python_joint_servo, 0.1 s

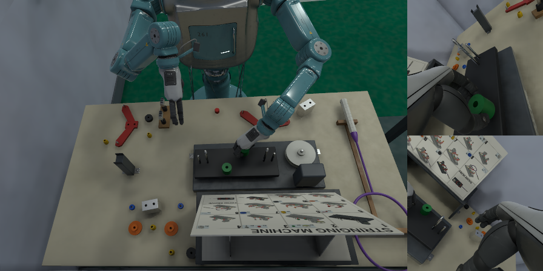R joints 84 18 -43 103 41 -115 51, 556 -110 318, 0 0 -100, 100 0 0, 96, tips 15 -12 123, 21 106 124, 4 106 125. L joints 78 28 -68 70 84 -59 -26, 622 106 105, 1 -1 -100, -50 87 -2, 27, tips 16 -27 124, 23 -70 125, 7 -69 125. Torso joints 248. Base. Camera 1018 24 972, -47 -8 -88, 0 100 -9
right.servo_j([1.472, 0.321, -0.757, 1.798, 0.723, -2.015, 0.897])
right.gripper.move(0.096)
right.move_thumb(0.015, -0.012, 0.123)
right.move_index(0.021, 0.106, 0.124)
right.move_middle(0.004, 0.106, 0.125)
left.servo_j([1.365, 0.486, -1.187, 1.228, 1.461, -1.025, -0.455])
left.gripper.move(0.027)
left.move_thumb(0.016, -0.027, 0.124)
left.move_index(0.023, -0.070, 0.125)
left.move_middle(0.007, -0.069, 0.125)
torso.move(0.248)
base.move(0.000, 0.000, 0.000)

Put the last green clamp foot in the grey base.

left.servo_j([1.360, 0.485, -1.188, 1.225, 1.459, -1.021, -0.459])
left.gripper.move(0.012)
left.move_thumb(0.018, -0.041, 0.120)
left.move_index(0.022, -0.061, 0.123)
left.move_middle(0.007, -0.064, 0.124)
